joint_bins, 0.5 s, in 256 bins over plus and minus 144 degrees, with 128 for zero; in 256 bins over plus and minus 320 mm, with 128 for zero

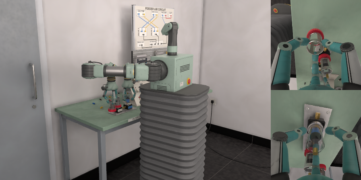R joints 79 28 -85 111 118 -114 -30, 445 -91 94, 0 0 -100, -86 50 0, 53, tips 0 -34 147, 30 17 147, -30 17 147. L joints 92 36 -97 119 -123 101 82, 423 133 123, 0 0 -100, 86 50 0, 35, tips 0 24 145, 24 -12 145, -21 -14 145. Torso joints 380. Base. Camera -713 1504 632, 55 -80 -23, -83 -56 0

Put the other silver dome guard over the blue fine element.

136 133 129 132 138 126 129 95 128 128 128 128 128 128 128 128 128 135 120 132 122 135 134 127 37 128 128 128 128 128 128 128 128 128 128 128 128 128
